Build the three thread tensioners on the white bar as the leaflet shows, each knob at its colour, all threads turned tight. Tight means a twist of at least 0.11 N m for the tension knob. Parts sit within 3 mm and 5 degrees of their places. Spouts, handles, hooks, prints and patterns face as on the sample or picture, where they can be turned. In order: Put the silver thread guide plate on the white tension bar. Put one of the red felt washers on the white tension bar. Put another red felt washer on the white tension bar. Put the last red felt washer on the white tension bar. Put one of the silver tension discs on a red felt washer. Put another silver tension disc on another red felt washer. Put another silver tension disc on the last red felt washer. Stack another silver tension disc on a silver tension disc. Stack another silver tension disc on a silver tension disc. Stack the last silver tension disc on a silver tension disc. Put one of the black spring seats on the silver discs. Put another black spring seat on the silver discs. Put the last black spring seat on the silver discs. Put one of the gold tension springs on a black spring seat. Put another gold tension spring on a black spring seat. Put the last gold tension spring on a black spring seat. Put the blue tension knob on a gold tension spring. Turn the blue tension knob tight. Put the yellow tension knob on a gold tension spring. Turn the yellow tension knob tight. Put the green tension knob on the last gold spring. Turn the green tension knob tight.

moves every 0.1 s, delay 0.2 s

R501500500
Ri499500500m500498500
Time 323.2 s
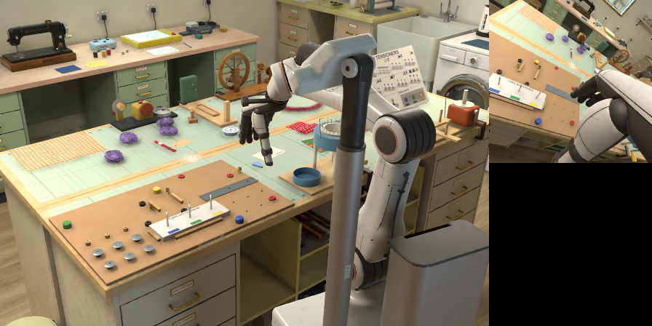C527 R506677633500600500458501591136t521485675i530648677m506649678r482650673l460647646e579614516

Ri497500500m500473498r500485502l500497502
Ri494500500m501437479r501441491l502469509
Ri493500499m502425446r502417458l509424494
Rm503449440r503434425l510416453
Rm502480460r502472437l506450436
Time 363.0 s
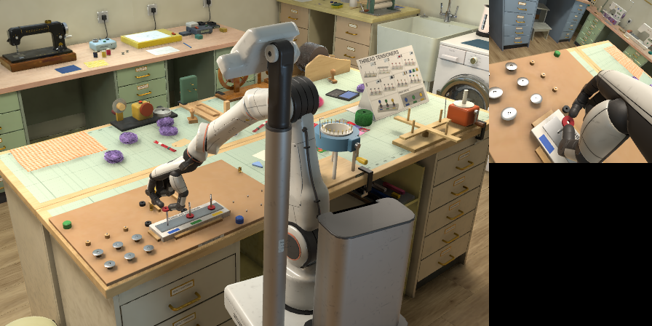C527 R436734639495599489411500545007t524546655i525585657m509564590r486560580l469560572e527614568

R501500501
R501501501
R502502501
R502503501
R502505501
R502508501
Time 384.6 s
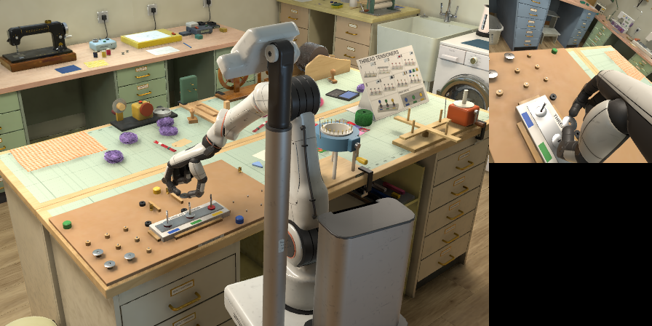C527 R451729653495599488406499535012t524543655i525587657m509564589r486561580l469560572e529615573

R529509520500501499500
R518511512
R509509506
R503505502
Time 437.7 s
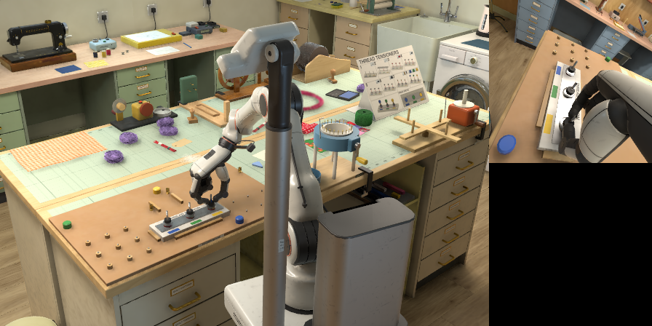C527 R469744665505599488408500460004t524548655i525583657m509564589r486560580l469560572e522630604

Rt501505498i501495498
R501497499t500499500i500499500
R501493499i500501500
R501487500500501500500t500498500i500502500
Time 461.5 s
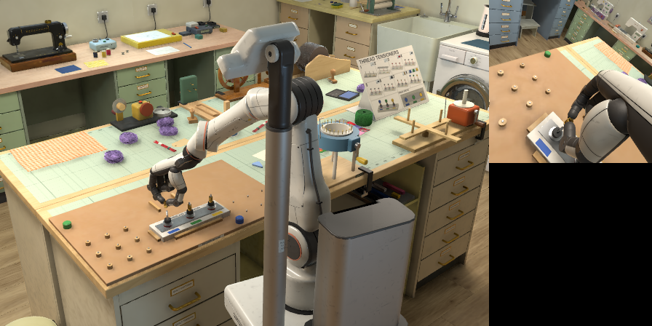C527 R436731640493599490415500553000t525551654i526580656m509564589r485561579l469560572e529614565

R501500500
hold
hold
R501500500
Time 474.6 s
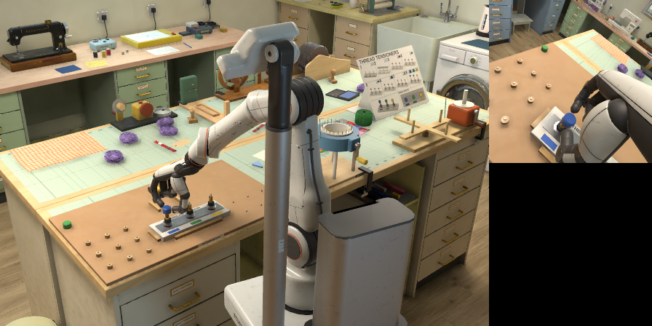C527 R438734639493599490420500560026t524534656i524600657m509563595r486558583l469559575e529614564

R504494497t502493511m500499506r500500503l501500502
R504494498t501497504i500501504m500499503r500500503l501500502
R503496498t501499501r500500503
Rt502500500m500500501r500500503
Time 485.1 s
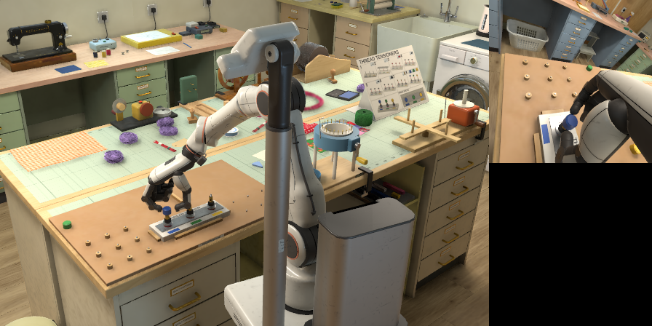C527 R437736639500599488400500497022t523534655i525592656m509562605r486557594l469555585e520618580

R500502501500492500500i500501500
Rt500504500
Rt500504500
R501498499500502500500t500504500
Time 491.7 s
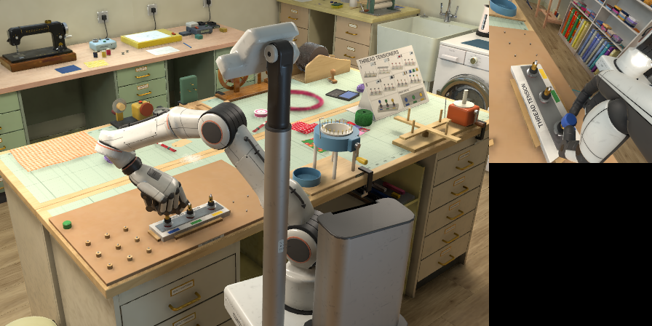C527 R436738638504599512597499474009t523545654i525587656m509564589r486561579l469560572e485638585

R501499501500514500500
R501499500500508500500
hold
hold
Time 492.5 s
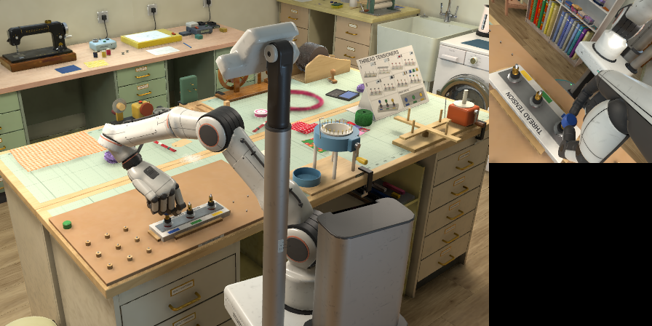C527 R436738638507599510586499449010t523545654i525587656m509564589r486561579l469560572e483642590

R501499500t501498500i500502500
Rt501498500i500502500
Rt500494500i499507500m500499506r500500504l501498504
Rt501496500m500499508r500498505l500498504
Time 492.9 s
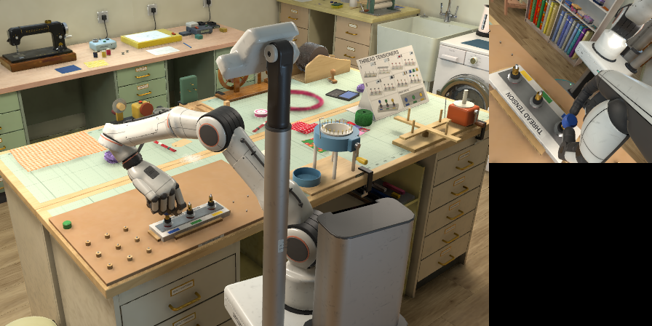C527 R436738638507599510586499449014t522542654i525590657m509564589r486561579l469560572e483642590

Ri499504500m500500508r500497510l501497508
Rm500500508l500499505
Rm500499507r500500505l500500504
R502498500m500499505r500500503l501500502
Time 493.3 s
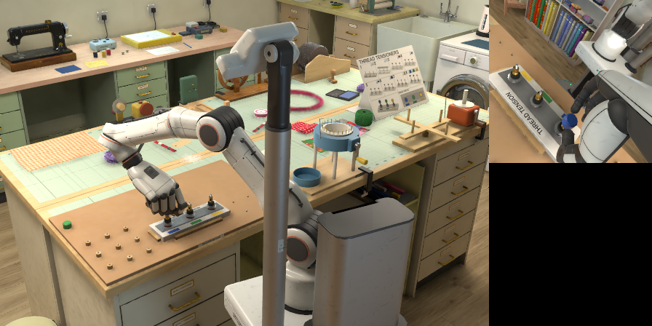C527 R436738638507599510586499449021t523537654i524596657m509563596r486559584l469558576e483642590

R502496500r500500503l501500502
R501492500m500500501l501500502
R501484500r500500502l500500502
R501474500m500500501l500499502
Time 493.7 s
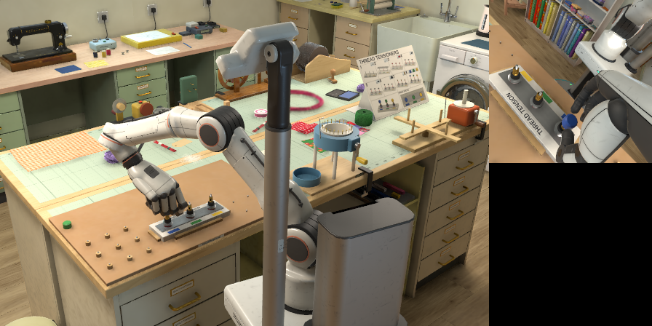C527 R436737638507599510586499449021t523537654i524596657m509562605r486558592l470556582e483642590

R500469504500497500500
R498471511500494500500
R496481519500490500500l501500500
R494493527500486500500
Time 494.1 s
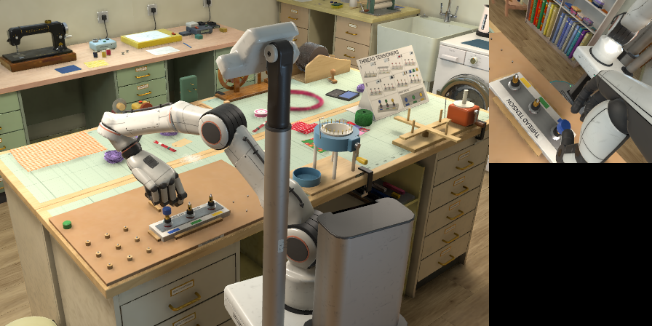C527 R436727639506599510587500450021t523537654i524596657m509562605r486558594l469556584e485640589

R493502532500484499500
R492506535501482499500
R492509536501481500500
R491510537501481501500
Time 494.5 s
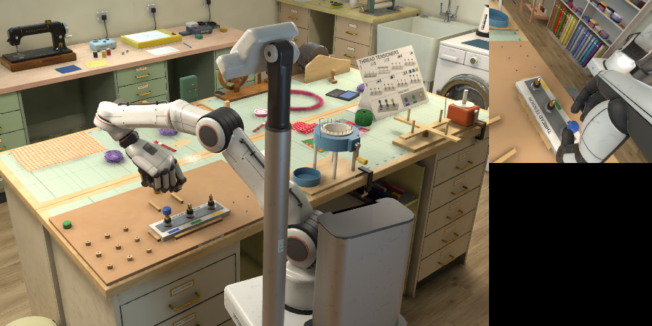C527 R433723648504599510593500465021t523537654i524596657m509562605r486558594l470556584e482644592

R491510536501482501500
R491511536502481501500
R491512536502481501500
R491512536501482501500
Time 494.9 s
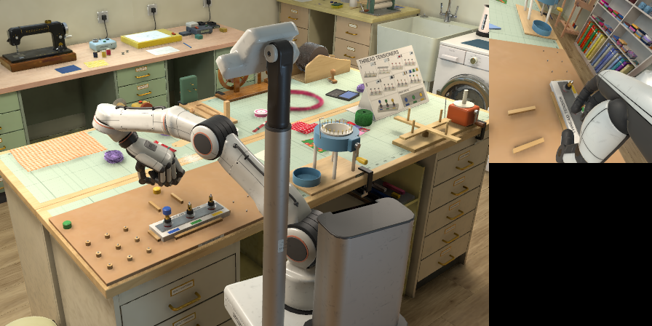C527 R429727663502599510600499491021t523537654i524596657m509562605r486558594l470556584e478652596

R492514537501482500500
R492515537502481501500
R491516536502481501500
R491516536501481501500
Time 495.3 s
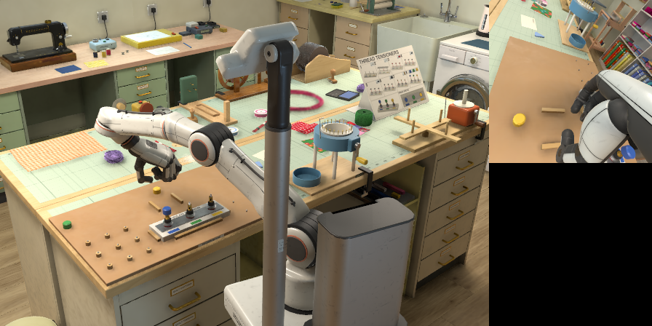C527 R424733681499599510598499521021t523537654i524596657m509562605r486558594l470556584e476659600

R492519533501483501500
R493521527502486502500
R495520519502490502500
R498515510501495501500
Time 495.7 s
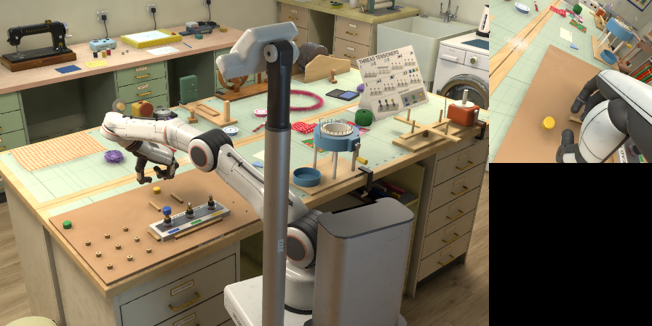C527 R420741696496600509589499547021t523537654i524596657m509562605r486558594l470556584e476665605

R500510504
hold
hold
hold
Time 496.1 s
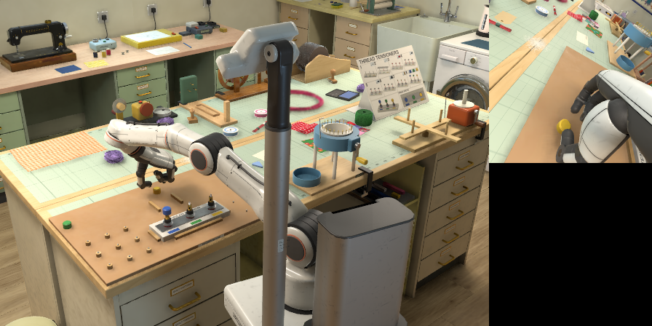C527 R418748701494599509584500555021t523537654i524596657m509562605r486558594l470556584e476668607

hold
R501503499
R501507499
R501513499
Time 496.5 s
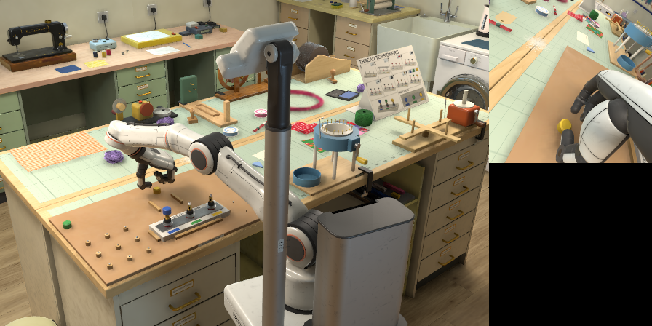C527 R418749702494599510584500555021t523537654i524596657m509562605r486558594l470556584e476668607

R501515499
R501511499
R501505500
hold
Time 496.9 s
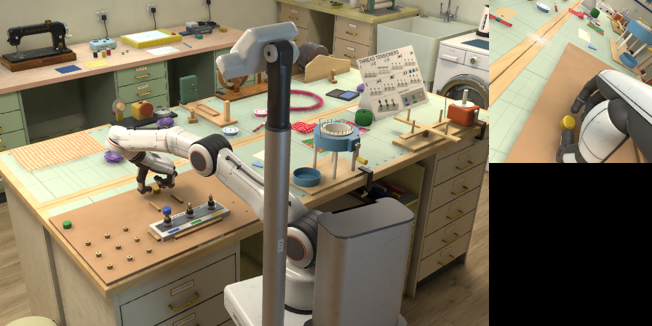C527 R418754701494599509584500555021t523537654i524596657m509562605r486558594l470556584e475670607

hold
R502499499
hold
hold
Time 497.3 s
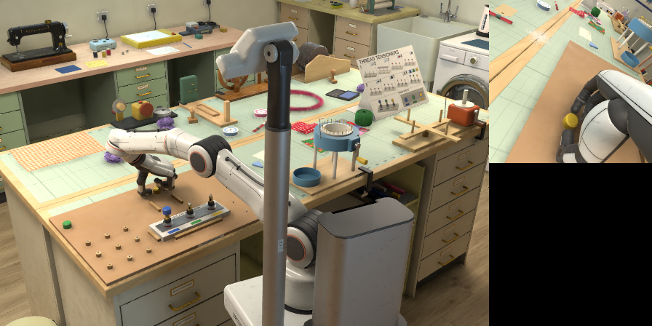C527 R418755701494599510584500555021t523537654i524596657m509562605r486558594l470556584e475670607

Rt501503500i501497500
Rt501505500i501495500
Ri501495500
Ri500495500
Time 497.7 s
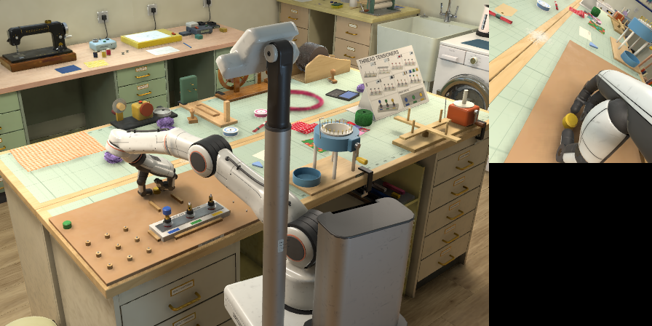C527 R418756701494599510584500555018t524539654i524595657m509562605r486558594l470556584e475670607

Rt500501500i500495500
Rt500502500i500495500
Rt500498500i500499499
Rt501503499i501496498m500500498r500500498l500500499
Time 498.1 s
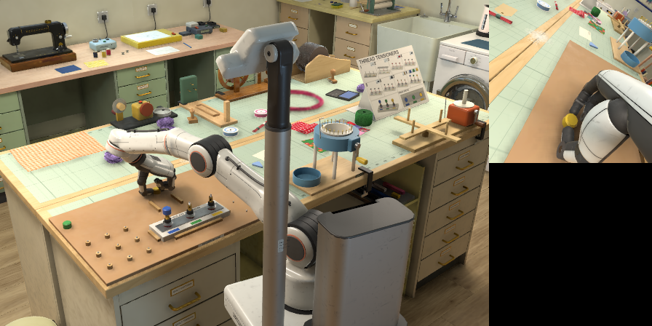C527 R418756701494599510584500555012t524542654i525589657m509562605r486558594l470556584e475670607

Rt501507497i502492496m500499495r500500496l500500496
Rt501510496i502490496r500500496l501501496
R501498500i501492496m500500495r500500496l501501496
R501495500t501511496i501490496m500500495r500500496l501501497
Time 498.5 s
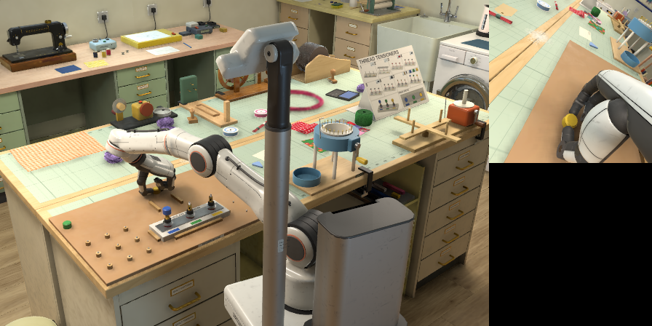C527 R418756701494599510584500555010t525543654i526587656m509561602r486557591l470556582e475670607

R502490499500499500500t501511497m500500496r500500496l501501497
R503483498500497500500m500500496r500501496l500501497
R505479497500494500500m500500496r500501496l500501497
R508481495500489500500m500500496r500501496l500501497
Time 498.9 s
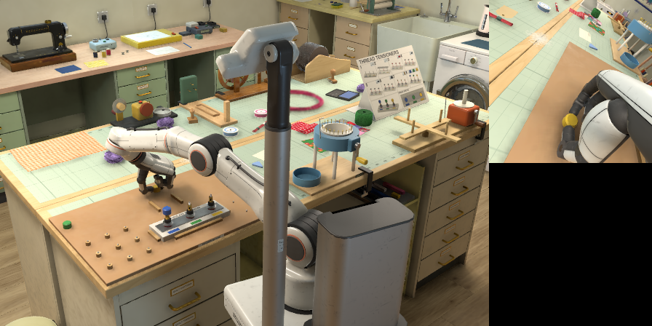C527 R418753701494599509583500556009t524543654i525586656m509561596r486558586l470557577e475669607

R511485493500484500500m500501496r499501496l500501497
R513489491500482501500
R514491491500481501500m500502498r499502498
R514493491500481500500
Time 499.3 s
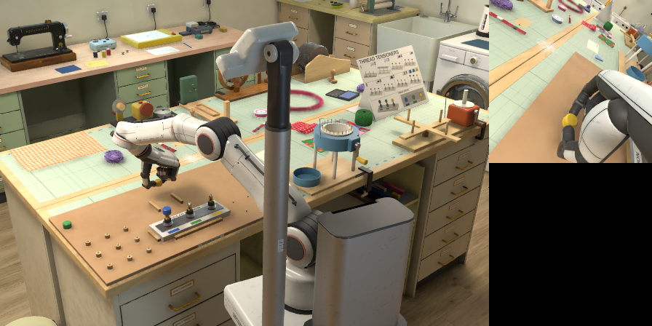C527 R421746699492599508571500570009t524544654i525587656m509562591r486559581l469559573e481655603

R513493491500481500500
R513493491500481500500
R514492492500481501500
R513493492500482501500
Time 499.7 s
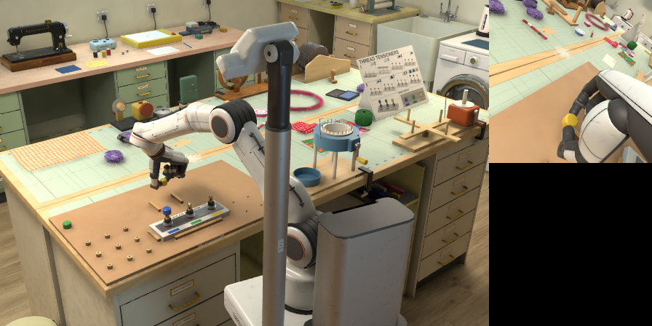C527 R426743695490599505547500588010t524544654i525587656m509564589r485560580l469559573e491640596

R513493492500481500500
R513493492500481500500
R514493492500481500500
R513494492500481501500
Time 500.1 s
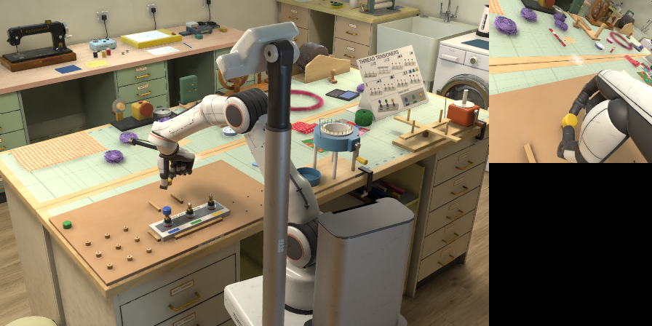C527 R431741692489599502520500598010t524544654i525587656m509564589r485560580l469559573e501630591

R513494492500481501500
R513494492500481500500
R513495492499482500500
R512495493499484501500
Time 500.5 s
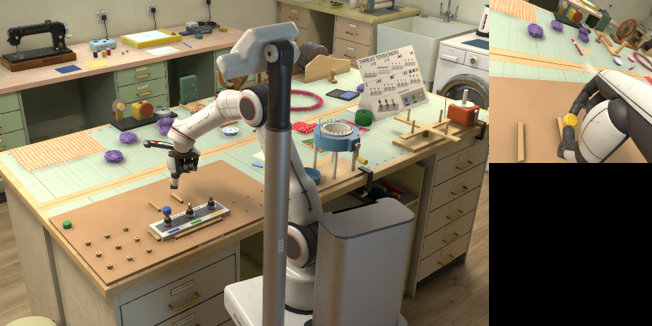C527 R437739688489599499491500600010t524544654i525587656m509564589r485560580l469559573e510624587

R510496494499485501500
R509496494499486500500
R509496494500486500500
R509496494500487501500
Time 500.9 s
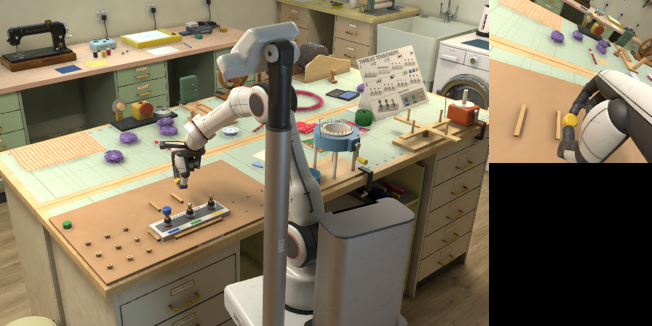C527 R441737685489599496467500594010t524544654i525587656m509564589r485560580l469559573e516621585

R510497494499486501500
R509496494499486500500
R509496493499485500500
R510496492499483501500
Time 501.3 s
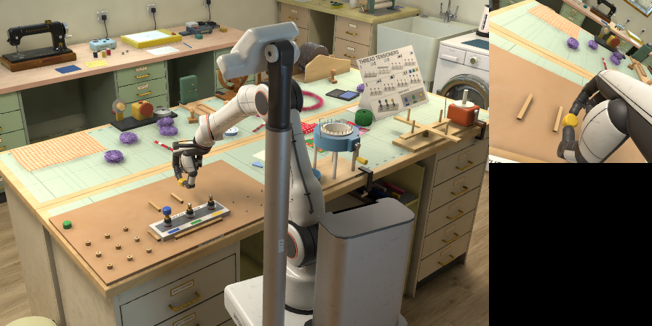C527 R445736683490599494448500585010t524544654i525587656m509564589r485560580l469559573e520620584

R511496492499482501500
R512495492499481501500
R512496491499480500500
R512497491499480500500
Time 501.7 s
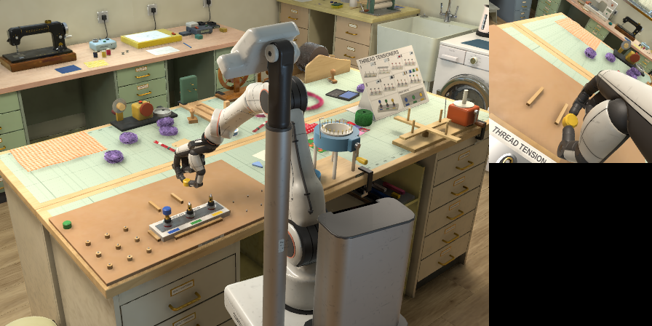C527 R449734680492599491428500569010t524544654i525587656m509564589r485560580l469559573e523620585

R512497491499481500500
R512497491499481500500
R512497491499480500500
R512497491499480500500
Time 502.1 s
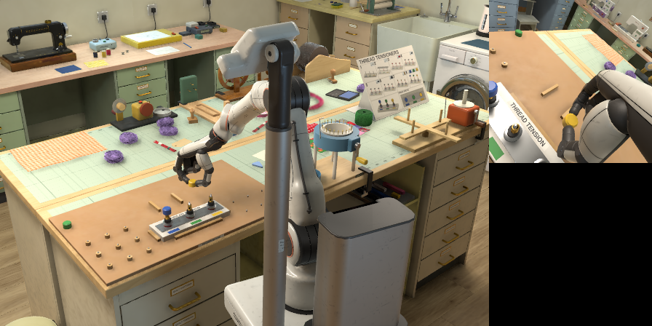C527 R454733676495599490411500546010t524544654i525587656m509564589r485560580l469559573e525620587

R512497491499480500500
R512497491498481500500
R512497491498481499500
R512498491499480499500t502511496r500501499
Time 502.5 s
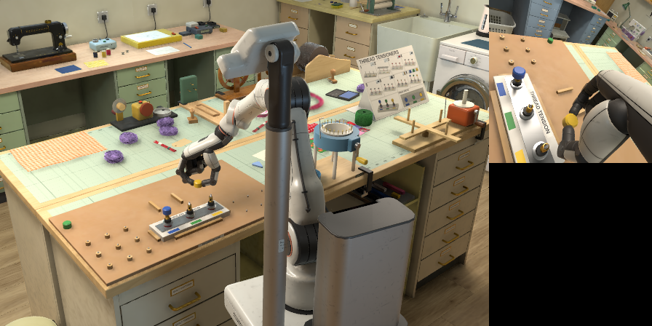C527 R459732673497599489402499518010t524544654i525587656m509564589r485560580l469559573e525622591

R512498491499480499500
R513499490498480499500
R513500490498481499500
R512502491499482499500
